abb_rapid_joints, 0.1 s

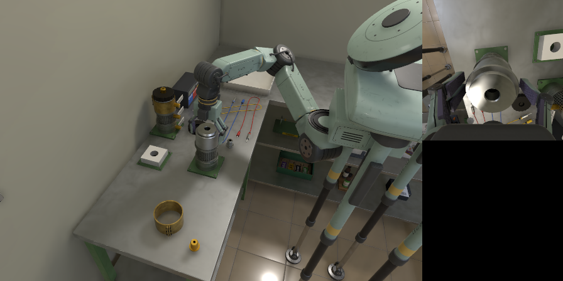R joints 55 116 -70 113 -58 96 160, 618 66 157, 0 0 -100, 99 -10 0, 104. Torso joints 618. Base. Camera 367 806 822, 23 -71 -66, -95 -32 3
MoveAbsJ [54.8,116.0,-70.3,112.7,-58.4,96.4,160.1], vmax, fine, tool0;
g_MoveTo 104.2;
Set_torso [617.7];
Set_base [0.0,0.0,0.0];

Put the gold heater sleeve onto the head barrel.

MoveAbsJ [54.6,116.1,-69.2,111.8,-57.9,97.7,160.1], vmax, fine, tool0;
Set_base [0.2,0.0,0.0];
